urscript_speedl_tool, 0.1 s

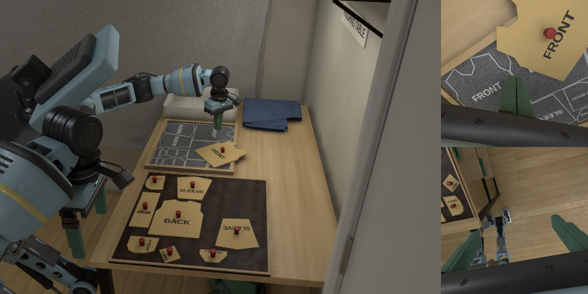R -228 513 564, 0 100 0, -7 0 -100, 110. L 12 724 1402, -1 100 0, -76 -1 -65, 0. Base. Camera 809, 2 50 86, 100 -3 0

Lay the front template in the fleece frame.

speedl(in_tool([0.000, 0.000, 0.000, 0.00, 0.00, 0.00]), a=5) # right
rq_move(0) # right
speedl(in_tool([0.057, 0.034, -0.022, 0.01, 0.03, -0.29]), a=5) # left
rq_move(180) # left
set_base([0.000, 0.000, 0.00])
